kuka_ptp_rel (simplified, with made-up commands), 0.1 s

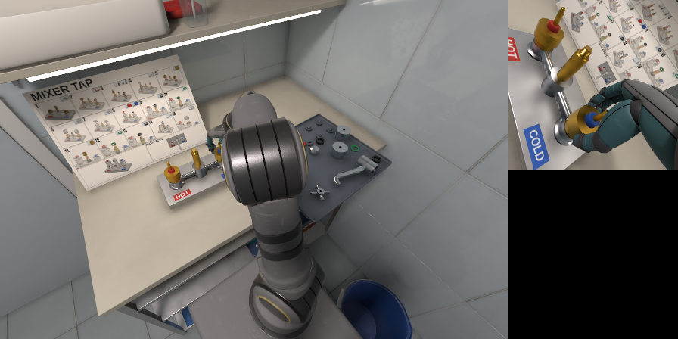R joints -21 13 -48 112 54 48 -85, 477 -82 80, -1 0 -100, 89 45 -1, 35, tips 12 14 104, 20 62 105, 5 62 105. Torso joints 462. Base. Head -34 50. Camera 3 115 590, 53 -36 -76, -56 -83 0

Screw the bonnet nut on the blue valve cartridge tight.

PTP_REL {A1 -3.51, A2 -1.68, A3 -1.27, A4 1.46, A5 -8.71, A6 -4.81, A7 13.60}
GRIP(20.5)
SET_thumb({thumb_x -0.2, thumb_y 1.6, thumb_z -0.1})
SET_middle({middle_x 0.0, middle_y -1.7, middle_z 0.0})
